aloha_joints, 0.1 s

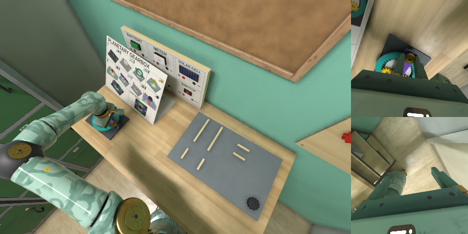R joints 108 66 -71 96 -145 146 152, 504 -404 187, 0 0 -100, 0 -100 0, 110. L joints 61 135 -88 98 138 -69 110, 121 680 60, -1 1 -100, -70 -71 0, 24. Torso joints 209. Camera 276 229 776, 18 41 -89, 88 -46 -4
[1.061, 2.365, -1.533, 1.715, 2.401, -1.202, 1.912, 0.22, 1.888, 1.148, -1.244, 1.667, -2.530, 2.554, 2.652, 1.00, 0.209]

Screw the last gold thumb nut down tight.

[1.114, 2.362, -1.535, 1.713, 2.372, -1.244, 1.746, 0.06, 1.888, 1.147, -1.244, 1.668, -2.530, 2.555, 2.652, 1.00, 0.209]
